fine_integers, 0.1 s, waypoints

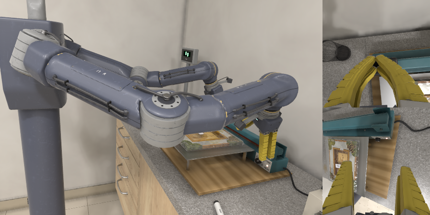R 709 -435 153, 21 40 -89, 3 -92 -40, 110. L 856 -27 133, 50 2 -87, 4 -100 0, 0. Camera 145 -1006 479, 34 89 -29, 94 -33 7
70917,-43460,15305,-27110,195,-2980,11020,85558,-2707,13291,-30257,-533,-8087,0

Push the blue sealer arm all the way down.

71013,-43492,15200,-27023,125,-3023,11020,85480,-2941,11405,-30231,-514,-8090,0
